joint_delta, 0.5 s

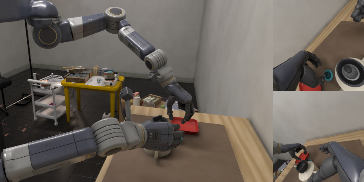R joints 50 50 -80 89 87 -33 34, 560 -26 1030, -5 91 -42, 100 6 1, 96, tips 15 -10 124, 21 103 125, 4 103 125, -13 103 122, -28 101 104. L joints 36 98 -115 79 80 -35 39, 621 171 970, 0 0 -100, -97 26 0, 33, tips 15 -22 125, 24 -69 126, 6 -70 126, -10 -41 66, -21 -39 60. Torso joints 628. Base. Camera 579 -669 1388, -14 92 -36, 99 16 5

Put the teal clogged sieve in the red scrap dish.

R499500501499502499498499t500501500i500501500m500500500r500500500l500501500 L462470464490340457762492t500496500i499502500m500503499r500500500l500500500 B500500500
